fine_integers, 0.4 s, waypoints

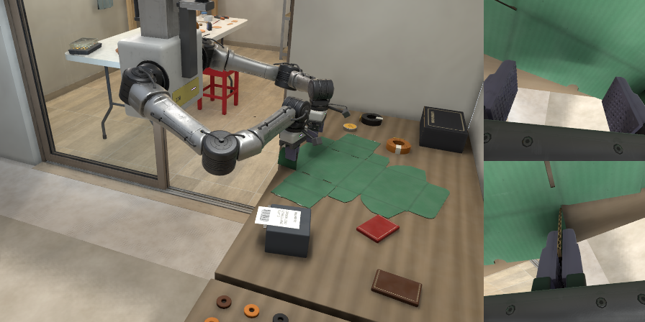R 524 -62 53, 0 1 -100, -28 -96 -1, 2. L 569 90 78, 0 0 -100, 0 -100 0, 92. Base. Camera 802 -1311 739, -30 82 -49, 93 36 3
52424,-6236,5303,-31036,4491,-53,232,56934,9035,7822,-31412,3,8,9192,0,0,0

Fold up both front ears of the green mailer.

50620,-9773,5410,-31353,1521,0,0,51782,14452,9993,-31416,-1,-1,7000,1,18,1
